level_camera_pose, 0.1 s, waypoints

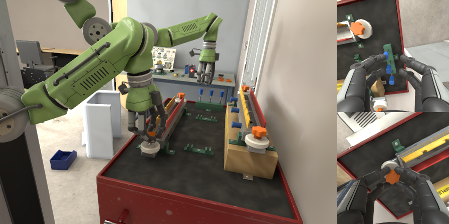R -34 274 516, 17 98 10, 61 -19 77, 7, tips 19 -12 145, 18 11 145, -18 11 145, -18 -10 144. L 186 226 983, 0 100 -1, 45 1 89, 30, tips 19 23 146, 18 -23 146, -18 -23 146, -18 23 147. Base. Camera 1315, 2 37 93, 100 -5 0
R491569379517598510561481577007t500500500i500500500m500500500r500500500 L547557496500600499545501589030t500500500i500500500m500500500r500500500 B500500500

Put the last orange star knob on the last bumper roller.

R491570379516598510561482577000t499505498i500492497m500493497r500508497 L546557496500600499545500589029
